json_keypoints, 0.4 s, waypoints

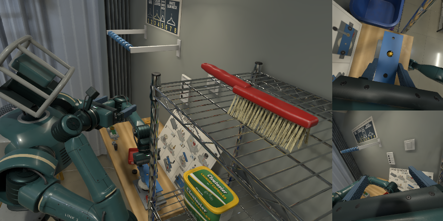R 325 -84 499, 63 77 -7, 77 -63 0, 110. L 445 -24 96, 10 -41 -91, -96 -26 1, 51. Base. Camera 332 -787 850, 19 86 -47, 98 -19 5
{"right": {"points": [249.4, -176.5, 507.9, 274.9, -42.7, 499.5, 375.5, -125.0, 499.4]}, "left": {"points": [432.8, 25.5, 204.4, 411.0, -32.9, 95.9, 479.3, -14.2, 95.2]}, "base": [0.0, 0.0, 0.000]}

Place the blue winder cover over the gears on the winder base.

{"right": {"points": [249.2, -176.5, 507.9, 274.7, -42.7, 499.5, 375.3, -125.0, 499.5]}, "left": {"points": [432.1, 25.7, 185.4, 415.3, -31.3, 76.8, 474.1, -15.2, 76.4]}, "base": [-0.1, 0.1, 0.000]}
